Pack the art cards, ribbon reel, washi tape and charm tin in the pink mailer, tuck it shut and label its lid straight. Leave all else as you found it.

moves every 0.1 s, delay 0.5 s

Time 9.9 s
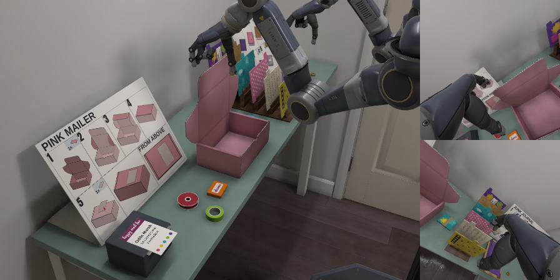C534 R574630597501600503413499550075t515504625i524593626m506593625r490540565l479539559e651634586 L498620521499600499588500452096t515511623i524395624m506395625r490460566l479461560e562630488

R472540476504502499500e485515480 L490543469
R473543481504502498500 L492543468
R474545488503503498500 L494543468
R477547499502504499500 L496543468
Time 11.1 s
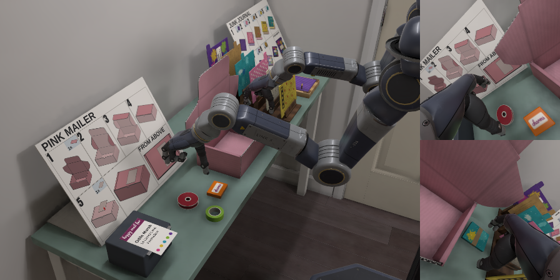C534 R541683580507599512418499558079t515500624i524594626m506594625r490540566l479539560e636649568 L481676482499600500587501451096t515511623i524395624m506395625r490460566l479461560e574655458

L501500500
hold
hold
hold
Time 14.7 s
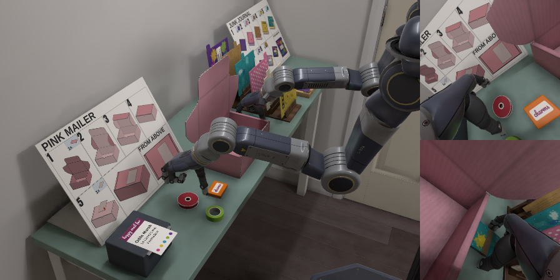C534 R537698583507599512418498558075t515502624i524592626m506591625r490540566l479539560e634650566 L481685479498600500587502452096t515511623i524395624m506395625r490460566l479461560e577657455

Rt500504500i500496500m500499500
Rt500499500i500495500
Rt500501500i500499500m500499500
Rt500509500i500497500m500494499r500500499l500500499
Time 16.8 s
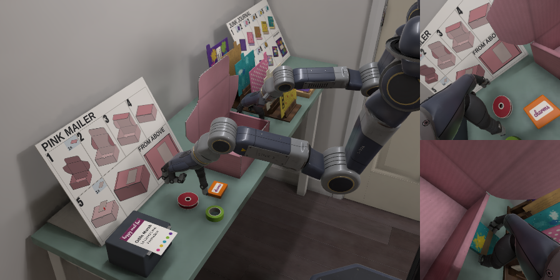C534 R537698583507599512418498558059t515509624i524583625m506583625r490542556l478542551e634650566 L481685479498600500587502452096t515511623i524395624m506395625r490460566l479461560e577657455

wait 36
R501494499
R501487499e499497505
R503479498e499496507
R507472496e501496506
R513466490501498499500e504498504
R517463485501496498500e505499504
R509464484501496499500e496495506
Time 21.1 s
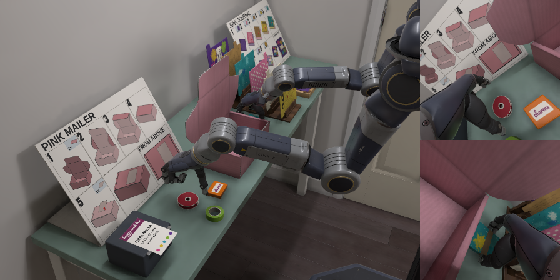C534 R537695583507599512418498558059t515509624i524583625m506583625r490542556l478542551e634649567 L481685479498600500587502452096t515511623i524395624m506395625r490460566l479461560e577657455

R497468484e486490509
R488478477500498500500
R484488468499498500500
R480495460500498500500
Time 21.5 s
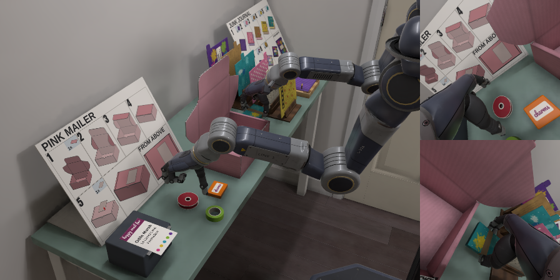C534 R542681579507599513417499555059t515509624i524583625m506583625r490542556l478542551e636649569 L481685479498600500587502451096t515511623i524395624m506395625r490460566l479461560e577657455

R477499456500497501500
R475503455e467491490
R476508459499498501500e469491489
R484518473
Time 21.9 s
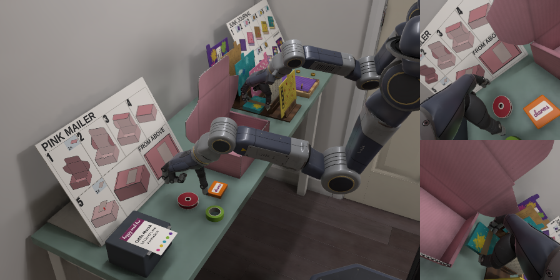C534 R537671569506599514415498552059t515509624i524583625m506583625r490542556l478542551e628645571 L481685479498600500587502452096t515511623i524395624m506395625r490460566l479461560e577656455

R493528487499499500500
R499536496
R502539500
R502535500
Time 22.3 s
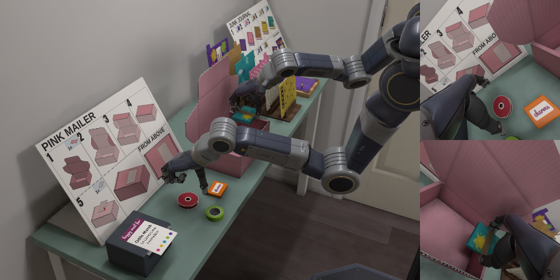C534 R526673550505599514413498549059t515509624i524583625m506583625r490542556l478542551e614642566 L481685479498600500587502452096t515511623i524395624m506395625r490460566l479461560e577656455

R501527500e504504497
R501517500
R501509501
R501504500
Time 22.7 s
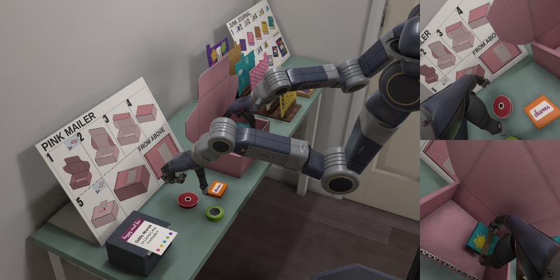C534 R524688547506599513413499549059t515509624i524583625m506583625r490542556l478542551e615645562 L481685479498600500587502452096t515511623i524395624m506395625r490460566l479461560e577657455

hold
hold
hold
hold
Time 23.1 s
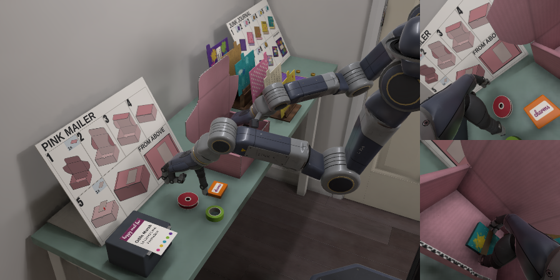C534 R524697547505599513413498549059t515509624i524583625m506583625r490542556l478542551e617647561 L481685479498600500587502452096t515511623i524395624m506395625r490460566l479461560e577657455

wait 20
Rt501520497i499491499m500490498r500501500 L501500500t500498501i500502501m500501500
Rt500510500i499495500m500495500 L501506499t500490501i500508501m500509500
Rt500499500i500501500m500500501r500499500 L501514499t500491501m500512500
R501495500t500498500i500502500m500502500r500499500 L501521499m500505500
R501489500t500498500i500503500m500503500 L502525499t500496500i500504500m500505500
R501479500t500497500i500504500m500504499 L502520499t500496500i500501500m500502500
R501471500t500494500i500506500m500507500r500499502l500499502 L501513500t500488501i500505501m500507500r500500498l500500498
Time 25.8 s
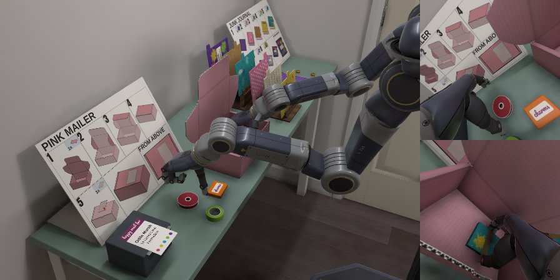C534 R524697547505599513413498549059t515509624i524583625m506583625r490543556l478542551e617647561 L481686479498600500587502451096t515509624i524397625m506397625r490460566l479461560e577657455

R501465500t500496500m500505500r500499506l500499503 L501506500t500496500i500501500m500501500r500500499l500500499
R502463501l501498506e492490509 Lt500502500i500502500
R506466506l500499503e497491511 L501500500r500500501l500500501
R512469513499500500500r500500502e505495512
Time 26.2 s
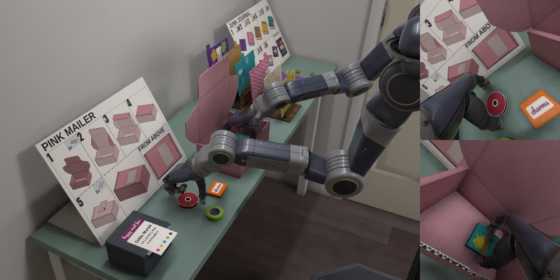C534 R524692547505599513413498549065t515506624i524586625m506586626r490542556l478542551e617646561 L481696479499600500587501451080t515500624i524405626m506406625r490460566l479461560e579658453

R520470522497500500500r500500502l500500502
R527471528496500500500
R529471530497501500500r500500502
R529470530497501500500r500500502l500500501
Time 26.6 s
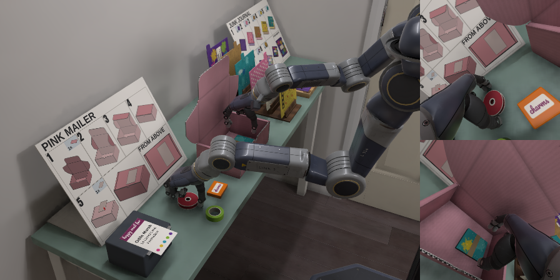C534 R525677548505599513413498549074t515502624i524591625m506591626r490541562l478540556e615643565 L481698479498600500587502452076t515498625i524407626m506407625r490460565l479461559e580658453

R529470529497500500500l500500501e521498514
R530471529497500501500r500500502e521496514
R530471530497500501500
R530472530497500501500l501499501
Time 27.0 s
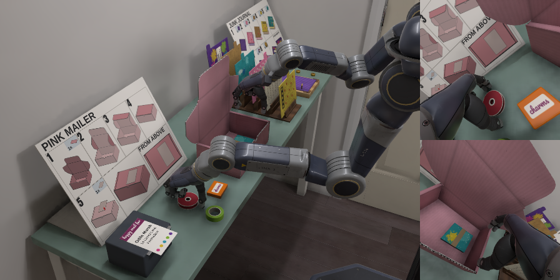C534 R535664559504600508413500549074t515502624i524591625m506591626r490541564l478540558e623644570 L481698479498600500587502451077t515499625i524407626m506407625r490460566l479461560e580658453

R529474528498500501500
R527477525498500502500
R520483518
R513489511499499500500
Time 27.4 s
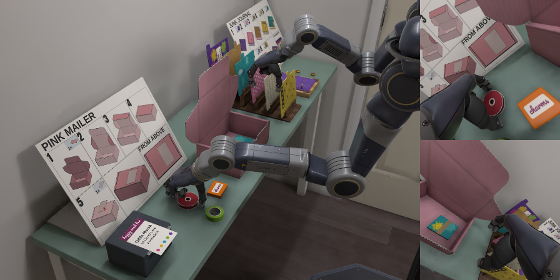C534 R548652572503600504413500549074t515502624i524591625m506591626r490541566l478540559e633643575 L481698479498600500587502451078t515499624i524407626m506407625r490460566l479461560e580658453

R506495505
hold
hold
hold
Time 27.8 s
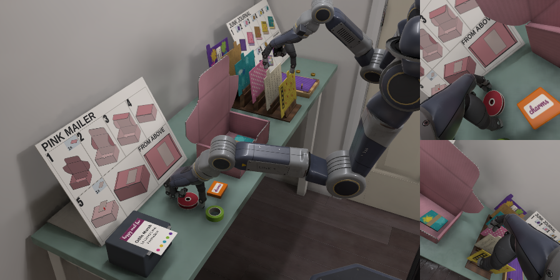C534 R559642583500600501413499549074t515502624i524591625m506591626r490541566l479539559e640642578 L481698479498600500587502451078t515499624i524407626m506407625r490460566l479461560e580658453

hold
Lt500496500i500503500m500504500
Lm500505500
Lt500496500i500504500
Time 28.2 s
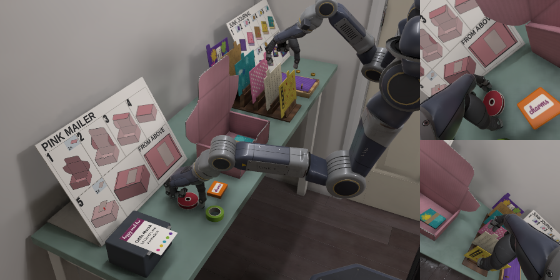C534 R561641584500600500412500548074t515502624i524591625m506591626r490541566l479539559e641642578 L481698479498600500587502452078t515499624i524407626m506407625r490460566l479461560e580658453

Lt500496500i500504500m500505500
Lt500496500i500504500m501505500
Lt500496500i500504500m501505500
Lt500496500i500504500m500505500
Lt500496500i500504500m500505500
R501499499 Lt500496500i500504500m500505500
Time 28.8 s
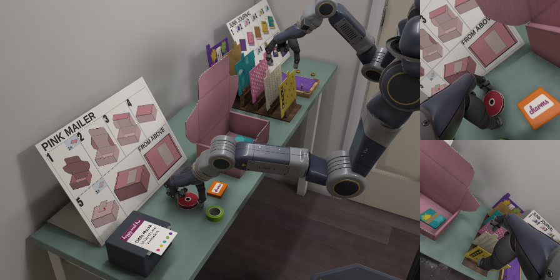C534 R561641584500600500412500548074t515502624i524591625m506591626r490541566l479539559e641642578 L481698479498600500587502452070t515496624i524410626m506412625r490460566l479461560e580658453

Lt500496500i500504500m500505500
Lt500496500i500505500m500505500
Lt500501500i500505500m500499500
Li500505500m500499500
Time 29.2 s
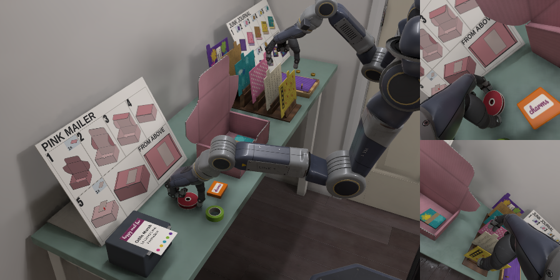C534 R561641584500600500412500548074t515502624i524591625m506591626r490541566l479539559e641642578 L481698479498600500587502452059t515491624i524415626m506418625r490460566l479461560e580658453

Li500506500
Lt500494500i500502500m500503500
Lt501485499i500504499m500507499r500500498l500500498
Lt501477497i499506499m500510498r500500497l501500497
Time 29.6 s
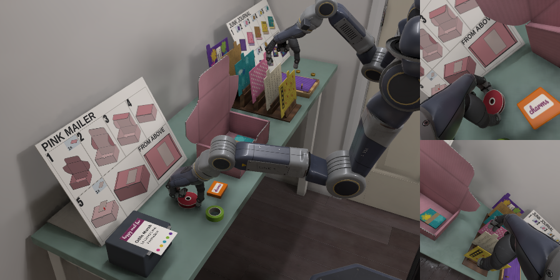C534 R561641584500600500412500548074t515502624i524591625m506591626r490541566l479539559e641642578 L481698479498600500587502452052t515488625i524421626m506422626r490460566l479461560e580658453

Li499509498m500509497
Lt501479496i499513498m500512497r500500497l501499497
Lr500500497
Ll500500498
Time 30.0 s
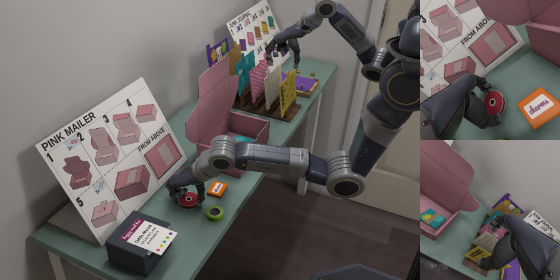C534 R561641584500600500412500548074t515502624i524591625m506591626r490541566l479539559e641642578 L481698479498600500587502452051t515489625i524424626m506422626r490460566l479461560e580658453

Li498512498r500500497l500500498
hold
Lt502479496r500500497l500499498
L501498499
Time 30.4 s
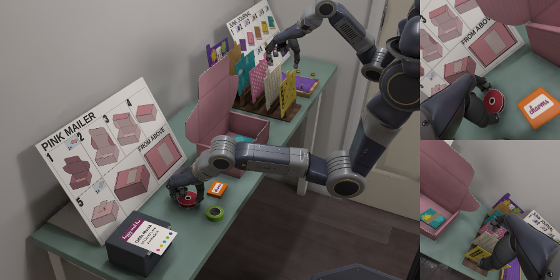C534 R561641584500600500412500548074t515502624i524591625m506591626r490541566l479539559e641642578 L481698479498600500587502452047t515486624i524424625m507424625r491460562l479460556e580658453

L501493499
L501488500m499510497r499499499l500499498
L503479503501500500500
L508472509
L518471520r500499499
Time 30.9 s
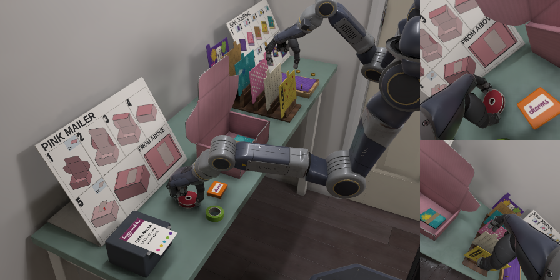C534 R561641584500600500412500548074t515502624i524591625m506591626r490541566l479539559e641642578 L481698479498600500587502452047t515486624i524424625m507424625r491460558l479460553e580658453

L527474531
L531475536501501499500
L530474538r500498499e507499509
L527475540
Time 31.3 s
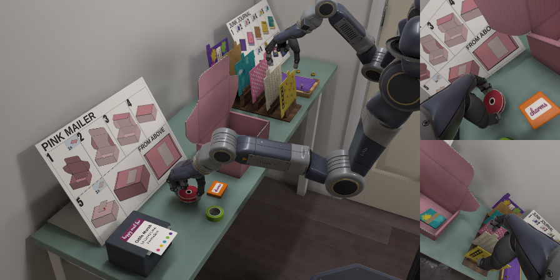C534 R561641584500600500412500548074t515502624i524591625m506591626r490541566l479539559e641642578 L483689481498600501587502452047t515486624i524424625m506425625r490459557l478459551e579658454

L525477543
L525484544
L525492545
L526501546
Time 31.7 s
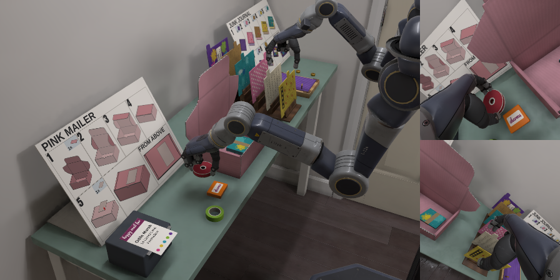C534 R561641584500600500412500548074t515502624i524591625m506591626r490541566l479539559e641642578 L495678496499600502587502451047t515486624i524424625m506425625r490458556l478459551e584658455

L525509545499500500500
L518517533
L510525519500500501500
L504534508
